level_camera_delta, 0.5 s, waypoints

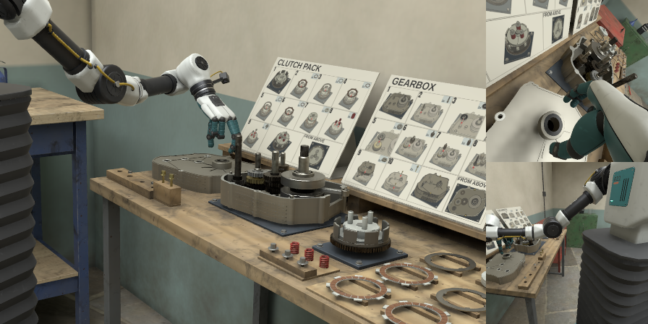R -43 426 1977, 0 100 0, 71 0 -70, 70, tips 15 4 125, 24 89 126, 6 89 125, -10 40 66, -21 39 60. Base. Camera 534, 1 23 97, 100 -3 0

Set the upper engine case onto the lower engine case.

R500548500500497500499t500499500i500500500m500500500r500500500l501500499 B500500500
